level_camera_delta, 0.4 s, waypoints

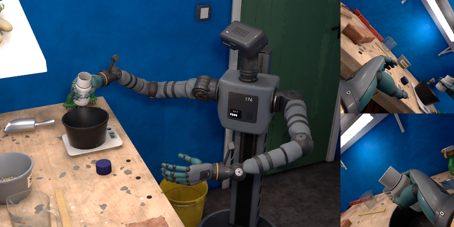R -343 758 1605, -6 26 -96, -94 -34 -3, 20, tips 15 26 121, 21 68 123, 5 55 123, -12 58 120, -27 71 108. L 7 893 1343, -83 -2 56, 56 10 82, 88, tips 15 5 124, 21 -99 125, 4 -99 126, -13 -98 122, -27 -96 106. Camera 1868, 0 47 89, 100 0 0

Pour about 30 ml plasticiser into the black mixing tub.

R441499560517501515485t501538484i500484496m501490496r500494498l500497500 L500500500500500500501t500500500i500500500m500501500r500500500l500497499
